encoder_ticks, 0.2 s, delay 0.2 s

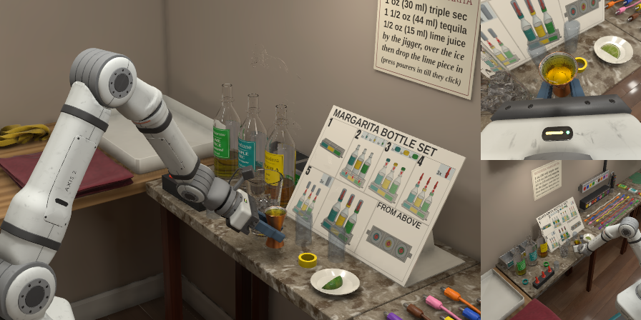R joints -29 30 117 -106 37 -40, 643 174 56, 78 -23 -58, -28 -96 0, 31. Torso joints 398. Base. Camera 23 -1228 865, 33 86 -38, 93 -36 0
1719,2390,3378,847,2470,1590,31,398,0,0,2048

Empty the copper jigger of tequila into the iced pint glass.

1689,2310,3352,1030,2489,1413,29,398,0,0,2048
